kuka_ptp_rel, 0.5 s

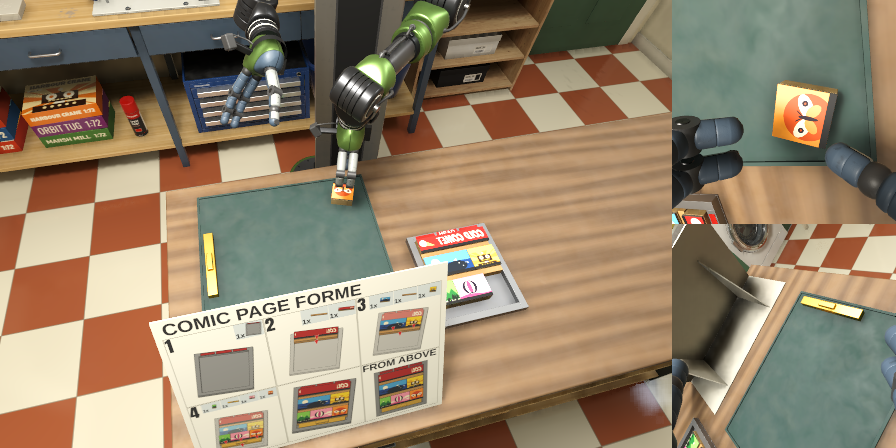R joints 0 -32 125 65 -20 73, 473 -214 256, 81 -18 -56, -51 -69 -51, 126, tips 0 -75 146, 12 74 147, -12 74 147. L joints -32 10 81 14 -111 31, 456 -28 78, 28 -5 -96, -96 5 -29, 48, tips 0 33 129, 12 -32 131, -12 -32 131. Torso joints 800. Base. Camera 1066 -62 794, -56 2 -83, -2 100 4

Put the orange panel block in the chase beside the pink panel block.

R: PTP_REL {A1 0.22, A2 0.03, A3 -0.04, A4 0.31, A5 -0.20, A6 -0.28}
L: PTP_REL {A1 -0.30, A2 0.64, A3 -1.11, A4 -0.26, A5 -0.39, A6 -0.10}
L: GRIP(48.3)
